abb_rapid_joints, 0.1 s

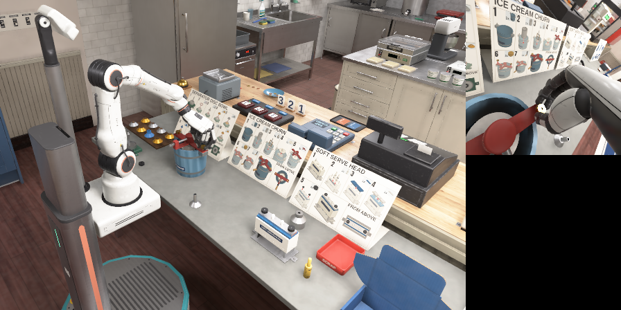R joints -15 -5 129 -63 61 83, 509 -1 198, 0 0 -100, 57 -82 0, 15, tips 20 49 176, 34 85 177, 8 85 177, -14 60 79, -31 60 72. Torso joints 510. Base. Camera -504 -1229 1133, 60 60 -53, 72 -69 4
MoveAbsJ [-15.3,-5.4,129.5,-62.6,61.0,82.6], vmax, fine, tool0;
g_MoveTo 14.8;
Set_thumb [20.3,49.0,175.8];
Set_index [33.6,84.8,177.1];
Set_middle [7.9,85.5,177.2];
Set_ring [-14.2,60.4,79.3];
Set_little [-31.2,59.5,72.1];
Set_torso [509.9];
Set_base [0.0,0.0,0.0];

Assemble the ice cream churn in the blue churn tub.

MoveAbsJ [-17.3,4.0,119.2,-63.1,81.2,94.0], vmax, fine, tool0;
g_MoveTo 0.1;
Set_thumb [23.3,73.0,167.8];
Set_index [31.3,72.7,172.9];
Set_middle [7.7,71.9,171.3];
Set_ring [-14.5,60.0,79.7];
Set_little [-30.6,59.5,72.1];
Set_base [0.0,0.1,0.0];
